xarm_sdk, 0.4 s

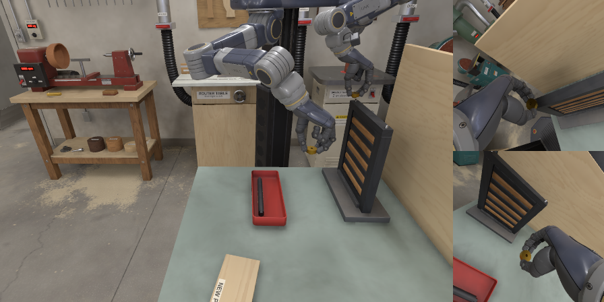R 504 -325 252, 0 -1 -100, 47 88 -1, 19, tips 15 27 124, 24 60 125, 7 62 125, -10 43 56, -22 42 51. L 377 -44 325, 0 0 -100, -32 -95 0, 19, tips 15 -28 124, 24 -62 126, 6 -61 125, -10 -42 56, -22 -42 51. Base. Camera 973 -790 578, -80 37 -47, 44 90 -3
right.set_servo_cartesian([504.4, -324.5, 251.8, -179.7, 0.1, 152.2])
right.set_gripper_position(166)
right.move_thumb(15.1, 27.1, 124.1)
right.move_index(23.9, 59.8, 125.5)
right.move_middle(6.7, 61.8, 125.5)
right.move_ring(-10.4, 43.1, 55.7)
right.move_little(-21.9, 41.8, 50.8)
left.set_servo_cartesian([376.7, -44.5, 325.3, 179.7, 0.0, -18.5])
left.set_gripper_position(167)
left.move_thumb(14.9, -28.0, 124.4)
left.move_index(23.6, -62.4, 125.7)
left.move_middle(6.4, -61.2, 125.3)
left.move_ring(-9.7, -42.5, 55.9)
left.move_little(-21.8, -41.8, 50.9)
base.move(0.0, 0.0, 0.0)

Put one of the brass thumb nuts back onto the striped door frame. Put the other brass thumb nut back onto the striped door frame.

right.set_servo_cartesian([528.3, -263.7, 298.8, -180.0, -0.3, 169.6])
right.set_gripper_position(36)
right.move_thumb(17.2, 46.6, 118.1)
right.move_index(21.9, 49.6, 121.8)
right.move_middle(5.8, 52.3, 121.1)
right.move_ring(-10.1, 42.6, 55.7)
right.move_little(-21.4, 41.8, 50.7)
left.set_servo_cartesian([380.6, -38.8, 325.2, 180.1, 0.4, -17.3])
left.set_gripper_position(38)
left.move_thumb(16.9, -48.2, 118.2)
left.move_index(21.8, -51.4, 122.2)
left.move_middle(5.8, -52.9, 122.1)
left.move_ring(-9.8, -42.7, 55.6)
left.move_little(-21.4, -41.7, 51.1)
base.move(0.1, 0.0, 0.0)
